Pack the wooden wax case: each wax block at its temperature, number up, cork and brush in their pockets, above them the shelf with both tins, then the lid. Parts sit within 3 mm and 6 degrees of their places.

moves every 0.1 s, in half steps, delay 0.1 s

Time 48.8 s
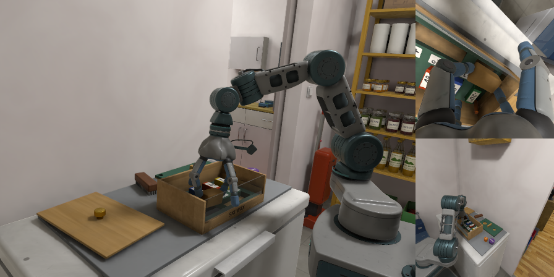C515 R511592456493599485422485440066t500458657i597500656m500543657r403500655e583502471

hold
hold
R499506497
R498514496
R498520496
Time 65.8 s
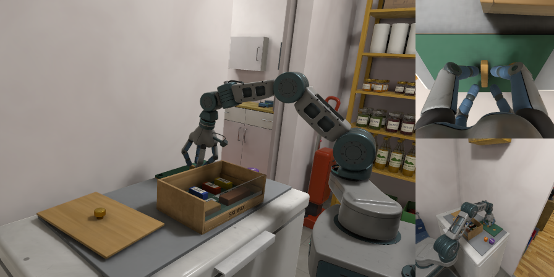C515 R499602539484598514401485491041t500470658i530500658m500530657r470500658e570518496

R500512500t500506500i494500500m500495500r506500500
Rt500506500i494500500m500495500r506500500
R500502500t500506500i494500500m500495500r506500500
Rt500501500i497500500m500495500r506500500
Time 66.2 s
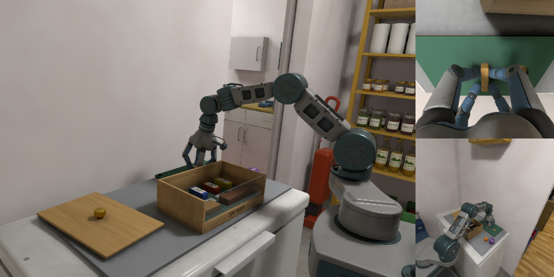C515 R499604539484598514401485491028t500477658i524500658m500524658r477500658e570519496

Rt500505497i492500496m500493497r508500496
Rt500514492i479500488m500480489r520500488
Rt500522487i468500479m500469480r531500479
Rt500523487i466500478m500467479r533500478
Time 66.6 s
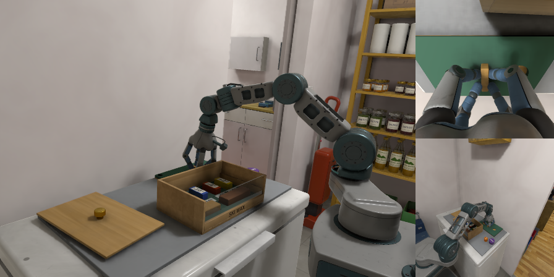C515 R499605539484598514401485491023t500480657i521500657m500522657r480500657e570519496

Ri467500479
hold
Rt500521488
hold
R500496500
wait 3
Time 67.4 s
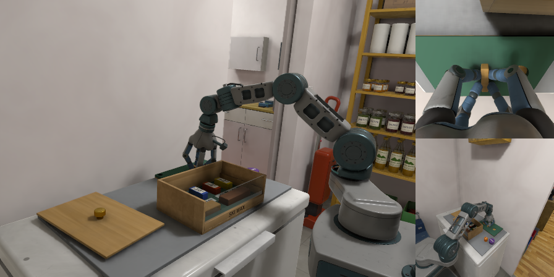C515 R499604539484598514401485491021t500480656i521500657m500521656r480500657e570519496

R500480500
R501456498
R501434498e511482493
R501418498e508482493
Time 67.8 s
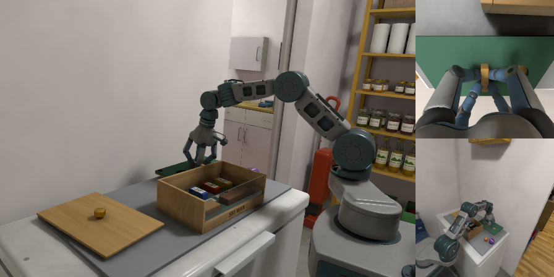C515 R500598539484598514401485491021t500480656i521500657m500521656r480500657e570517496

R502406492e511476488
R505400480
R510410455500502500500
R515426430
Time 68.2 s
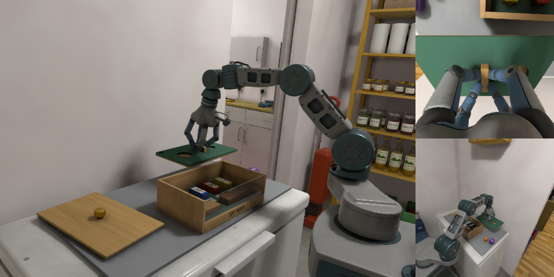C515 R500579536484598514402485491021t500480656i521500657m500521656r480500657e573512493

R521450411
R524470401
R524484397
R524488394498502499500
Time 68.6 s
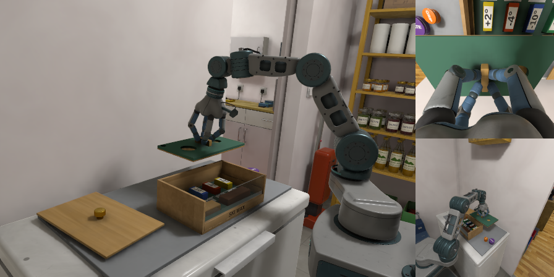C515 R505570517484598514402485492021t500480656i521500657m500521656r480500657e581504483

R525490395
R525490395
R524492397
R523498398
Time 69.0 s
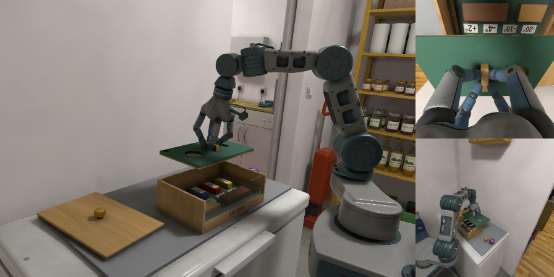C515 R510567495484598514401484493021t500480656i521500657m500521656r480500657e590498474

R520516412
R516532431e514504480
R509542459498502499500
R505544482
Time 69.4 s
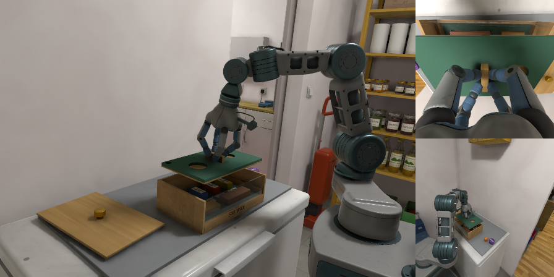C515 R514572478484598514401485493021t500480656i521500657m500521656r480500657e595497469

R500530496t500521489m501468479
hold
hold
hold
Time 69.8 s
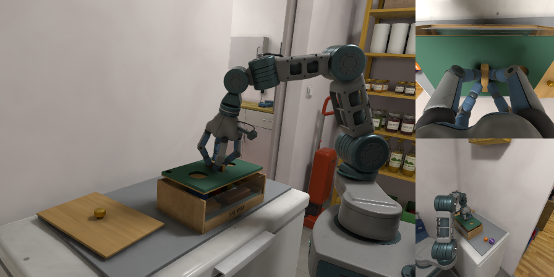C515 R514577477484598514401485494021t500480656i521500657m500521656r480500657e594498468

hold
hold
R500510500
R500520500
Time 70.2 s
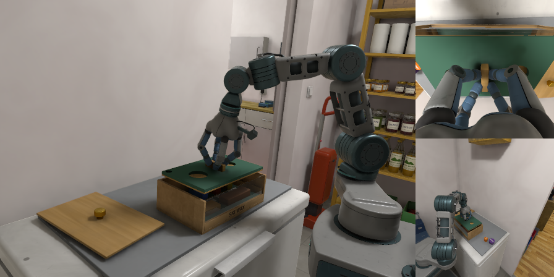C515 R514577477484598513401485494021t500480656i521500657m500521656r480500657e594498468

R500526500500502500500
R500528500
R500528500
R500528500
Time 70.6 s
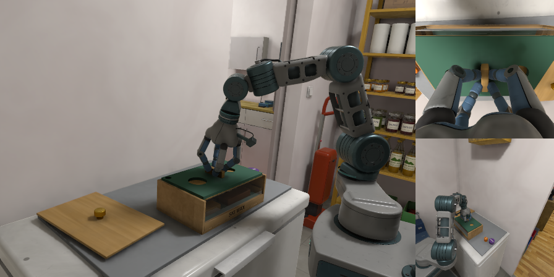C515 R514583477485598514401485495021t500480656i521500657m500521656r480500657e593498468

R500528500t500520489m501468479
R502528501m501468479
R500526500m501468479
R500522500t500516492i474500485m501475485r525500486
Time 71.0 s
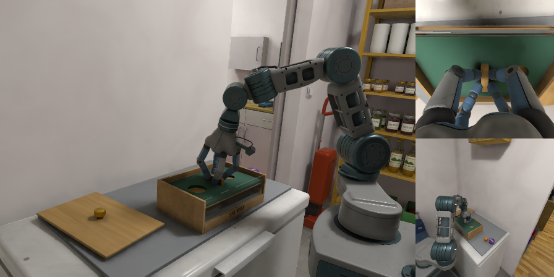C515 R514589477485598514401485495021t500480656i521500657m500521656r480500657e591499468

R500514500t500505498i491500496m500491496r509500496
Rt500499500i501500500m500501500r499500500
Rt500497500i503500500m500503500r497500500
Rt500496500i504500500m500504500r496500500
hold
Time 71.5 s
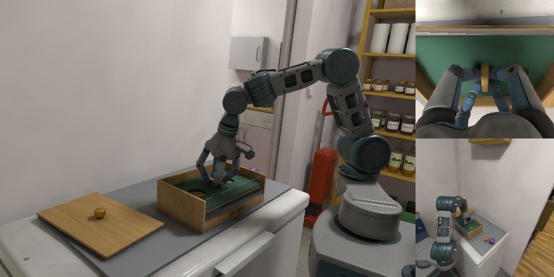C515 R514592477485598514401485495028t500477657i524500657m500524657r477500657e590500468

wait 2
Rt500498500i501500500r498500500
Ri501500500m500501500r497500500
Rt500498500i501500500
Ri501500500
hold
R500496500m500501500
R500476500
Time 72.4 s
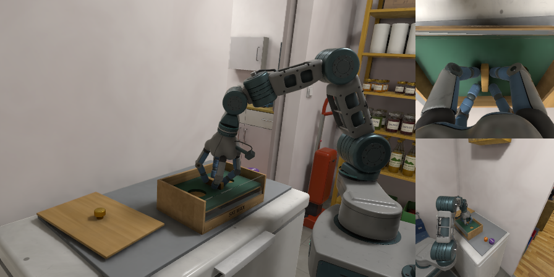C515 R514592477485598514401485495035t500473657i527500657m500527657r473500657e590500468

R502454504502498501500t500495500i505500500m500505500r495500500
R511434513501494505500
R521428528502492513500
R537442553505490515500
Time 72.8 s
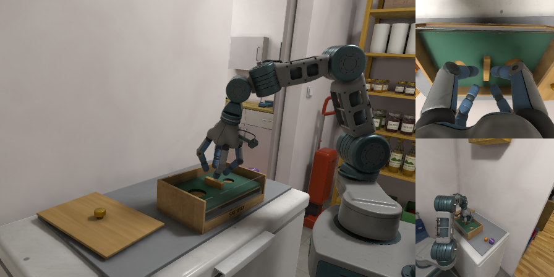C515 R515581479481597514402482492043t500469657i531500657m500531657r469500657e595498468

R551466573510486515500
R560492585513486510500
R562506586516486504500
R559514587515486497500
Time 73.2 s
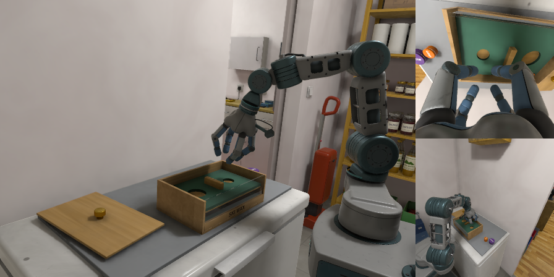C515 R526575494471594519405474481045t500468657i532500657m500532657r468500657e611494470

R558516588513486489500
R560516589506488481500
R558516588499488477500
R554522586492488474500e478516534
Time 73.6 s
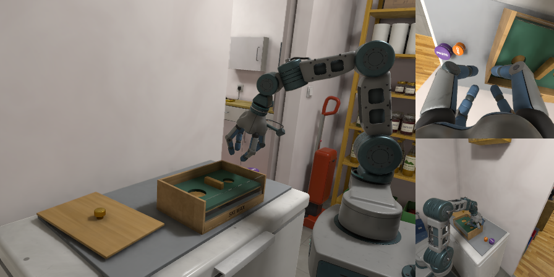C515 R539578513477595522406485470045t500468657i532500657m500532657r468500657e617494471

R554532584485488473500e467522546
R544550569484490479500e464524551
R532564553487494486500e465524549
R518570529493498492500e474524534
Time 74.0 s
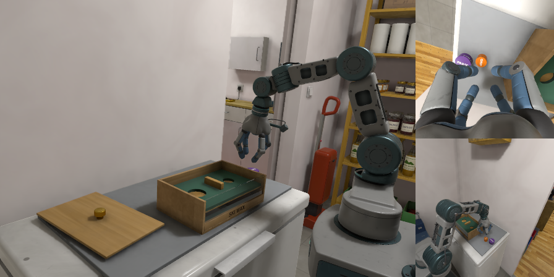C515 R549587529492599511407496463045t500468657i532500657m500532657r468500657e611498480

R507560511
R502536501500500500500
hold
hold
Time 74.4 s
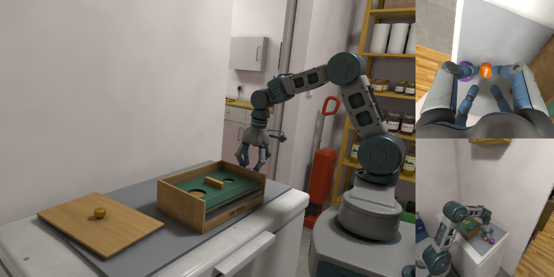C515 R551597531494599508407498462045t500468657i532500657m500532657r468500657e606502486

hold
R501516498
R500534500
R498540499
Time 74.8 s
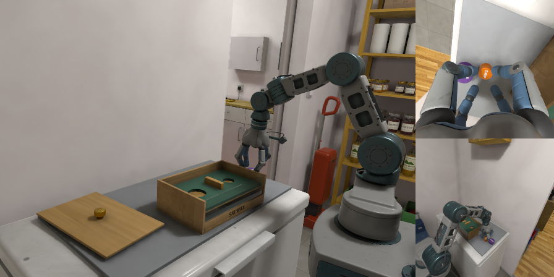C515 R551600531494599509407498462045t500468657i532500657m500532657r468500657e606502486

R498534499t500503500i496500500m500496500r504500500
R501522498
R500512500t500503500i496500500r504500500
R500504500t500503500i496500500m500496500r504500500
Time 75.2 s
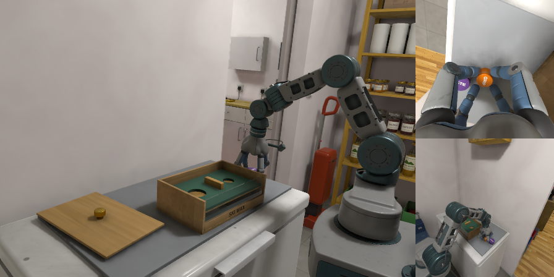C515 R551606531494599509407498463039t500470657i529500657m500529657r471500657e604504487

Rt500503500i496500500r504500500
Rt500503500i496500500m500496500r504500500
Rt500503500i496500500m500496500r501500500
Rt500499500i499500499m500499500r501500499
Rt500504498i492500496m500493497r508500496
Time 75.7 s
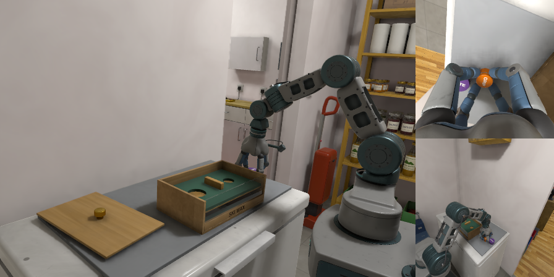C515 R551606531494599509407498462033t500474657i526500658m500526658r473500658e603504488

R500498500t500507497i487500494m500488494r514500494
R500480500
R499458497502500501500
R497436494507498504500t500507497i487500495
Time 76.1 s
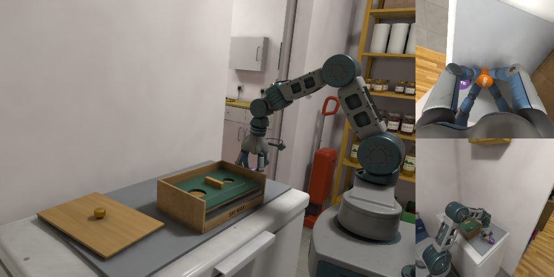C515 R551603531494599509407498462031t500474656i525500657m500524656r475500657e604503487

R494422487513496510500m500489495
R484416468520494514500i487500494m500488495r513500495
R474420448522492517500i486500494
R460436429518490517500t500508497i485500493m500487494r515500494
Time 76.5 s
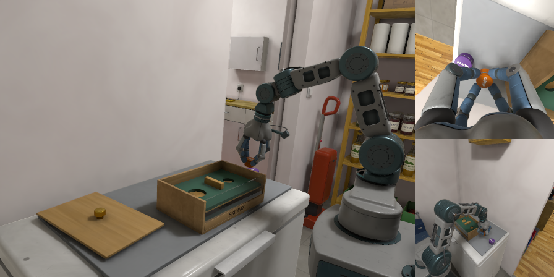C515 R548587526486597519409495459030t500475656i525500657m500524656r475500657e612497479

R453452418512490516500m500486494
R447466412502488508500
R445474411493488501500t500509496i484500492m500485493r516500493
R442482412485488489500t500510496i483500492m500484493r517500493
